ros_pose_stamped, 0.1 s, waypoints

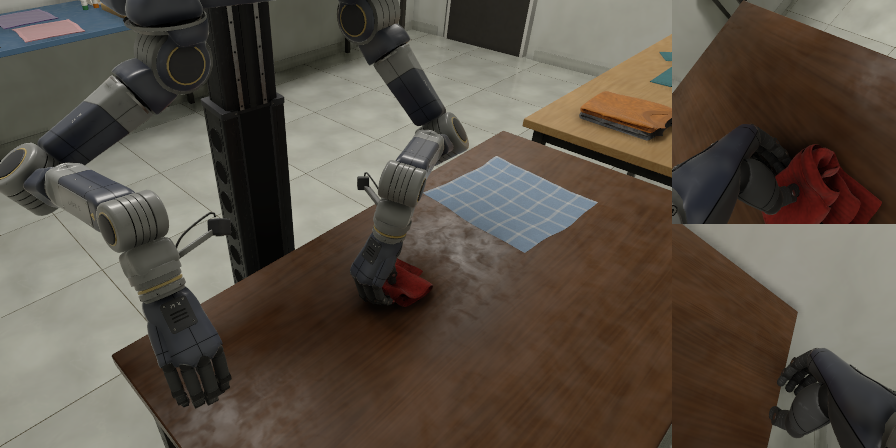R 465 -382 252, 0 0 -100, 100 0 0, 28, tips 15 25 124, 21 69 125, 4 68 125, -12 69 122, -28 71 109. L 391 -1 149, 4 40 -92, 7 91 40, 20, tips 15 -24 125, 21 -59 126, 4 -58 126, -12 -55 122, -28 -57 109. Base. Camera 927 -499 835, -65 47 -59, 60 80 -1
right_pose: {position: {x: 0.4647, y: -0.3824, z: 0.2524}, orientation: {x: 0.708, y: 0.706, z: -0.002, w: 0.001}}
right_gripper: {position: 0.0281}
right_thumb: {thumb_x: 0.0148, thumb_y: 0.0254, thumb_z: 0.1244}
right_index: {index_x: 0.0213, index_y: 0.0685, index_z: 0.1249}
right_middle: {middle_x: 0.0036, middle_y: 0.0684, middle_z: 0.1249}
right_ring: {ring_x: -0.0121, ring_y: 0.0686, ring_z: 0.1218}
right_little: {little_x: -0.0275, little_y: 0.0711, little_z: 0.1095}
left_pose: {position: {x: 0.3914, y: -0.0009, z: 0.1490}, orientation: {x: 0.040, y: 0.978, z: 0.205, w: 0.011}}
left_gripper: {position: 0.0201}
left_thumb: {thumb_x: 0.0148, thumb_y: -0.0238, thumb_z: 0.1248}
left_index: {index_x: 0.0210, index_y: -0.0595, index_z: 0.1256}
left_middle: {middle_x: 0.0040, middle_y: -0.0583, middle_z: 0.1257}
left_ring: {ring_x: -0.0125, ring_y: -0.0553, ring_z: 0.1220}
left_little: {little_x: -0.0280, little_y: -0.0575, little_z: 0.1091}
base: {forward: 0.0000, left: 0.0000, turn_left: 0.000}

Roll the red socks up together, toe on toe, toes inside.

right_pose: {position: {x: 0.4650, y: -0.3822, z: 0.2524}, orientation: {x: 0.706, y: 0.709, z: -0.004, w: -0.002}}
right_gripper: {position: 0.0291}
right_thumb: {thumb_x: 0.0148, thumb_y: 0.0255, thumb_z: 0.1244}
right_index: {index_x: 0.0213, index_y: 0.0686, index_z: 0.1249}
right_middle: {middle_x: 0.0037, middle_y: 0.0682, middle_z: 0.1246}
right_little: {little_x: -0.0281, little_y: 0.0707, little_z: 0.1094}
left_pose: {position: {x: 0.3910, y: 0.0019, z: 0.1490}, orientation: {x: 0.040, y: 0.979, z: 0.201, w: 0.008}}
left_gripper: {position: 0.0023}
left_thumb: {thumb_x: 0.0153, thumb_y: -0.0261, thumb_z: 0.1246}
left_index: {index_x: 0.0210, index_y: -0.0525, index_z: 0.1248}
left_middle: {middle_x: 0.0040, middle_y: -0.0506, middle_z: 0.1250}
left_ring: {ring_x: -0.0125, ring_y: -0.0475, ring_z: 0.1221}
left_little: {little_x: -0.0271, little_y: -0.0509, little_z: 0.1091}
base: {forward: -0.0004, left: 0.0004, turn_left: 0.000}
